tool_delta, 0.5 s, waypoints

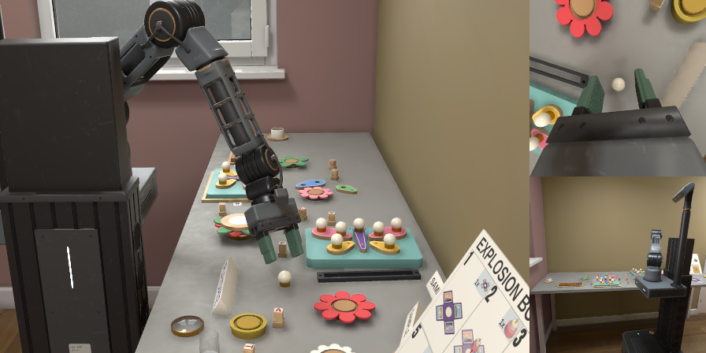R 27 539 1180, 26 83 -50, -88 0 -47, 50. Base. Camera 612, -1 30 95, 100 2 0

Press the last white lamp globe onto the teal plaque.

R502499503500500500500 B500500500
